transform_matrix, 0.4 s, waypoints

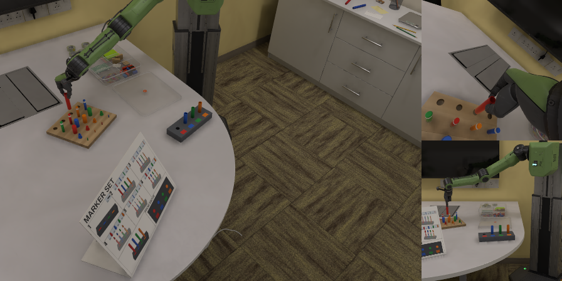R 388 -676 139, 0 -1 -100, -69 -72 0, 4, tips 15 33 124, 16 59 125, 7 44 67, -10 41 59. Base. Camera 1829 -356 1247, -69 18 -70, 18 98 8
matrix: 0.720 -0.694 0.002 0.388 -0.694 -0.720 -0.007 -0.676 0.006 0.003 -1.000 0.139; gripper: 0.004; thumb: 0.015 0.033 0.124; index: 0.016 0.059 0.125; middle: 0.007 0.044 0.067; ring: -0.010 0.041 0.059
base: 0.000 0.000 0.000

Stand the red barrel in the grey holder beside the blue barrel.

matrix: 0.828 -0.560 0.000 0.436 -0.560 -0.828 -0.003 -0.598 0.002 0.002 -1.000 0.192; gripper: 0.000; thumb: 0.016 0.044 0.120; index: 0.018 0.048 0.121; middle: 0.007 0.044 0.064; ring: -0.010 0.042 0.057
